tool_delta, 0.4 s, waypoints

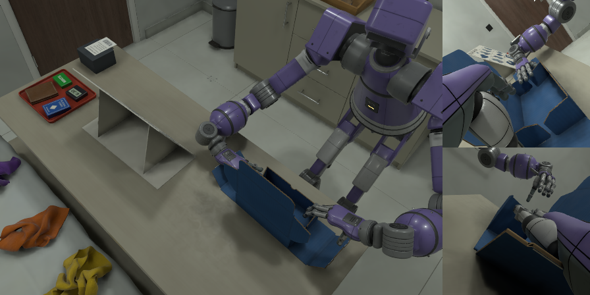R 115 1131 772, 36 84 -41, 57 -54 -62, 30, tips 56 104 74, 27 143 97, 4 154 101, -18 145 97. L 324 993 535, -31 94 18, 66 34 -67, 96, tips 15 12 123, 21 -106 124, 4 -106 126, -13 -107 122. Base. Camera 1121, 2 77 64, 100 -3 0

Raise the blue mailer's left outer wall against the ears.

R501493508504501501485i502491509m500500500r496494506 L496525495517509497499t500500500i500501500m500500500r500501500 B500500500
